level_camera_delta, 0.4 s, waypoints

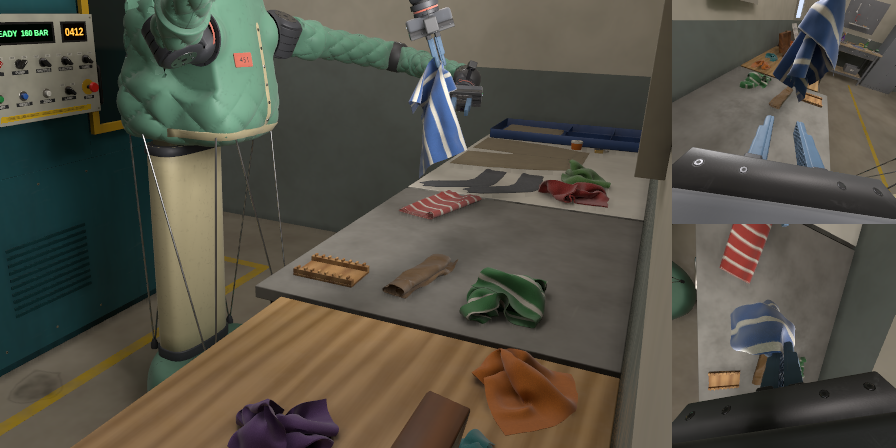R 266 127 1667, 34 94 -1, 94 -34 -4, 3. L 364 279 1870, -25 34 -91, -96 0 27, 29. Base. Camera 1393, 1 32 95, 100 -2 0

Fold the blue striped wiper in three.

R500500500500501500502 L500500500 B500500500
